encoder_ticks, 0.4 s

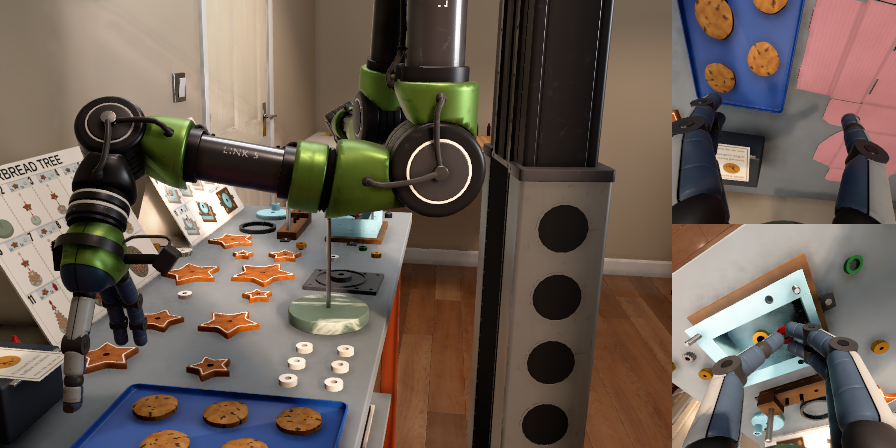R joints 77 4 86 -29 -60 -132, 136 -680 922, 0 0 -100, 47 89 0, 2, tips 0 -9 145, 12 10 146, -12 11 146. L joints 3 -9 109 -40 -94 -102, 409 310 983, 0 0 -100, 5 100 0, 126, tips 0 75 145, 12 -74 147, -12 -74 147. Torso joints 816. Base. Camera 151 960 1302, 2 -97 -25, -100 -2 1
2930,2092,3022,1722,1364,548,2,0,-9,145,12,10,146,-12,11,146,2087,1951,3287,1596,980,890,126,0,75,145,12,-74,147,-12,-74,147,816,0,0,2048

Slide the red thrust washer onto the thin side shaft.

2929,2093,3018,1721,1368,550,0,0,-4,143,12,7,145,-12,8,145,2087,1951,3287,1596,980,890,126,0,75,145,12,-74,147,-12,-74,147,816,0,0,2048
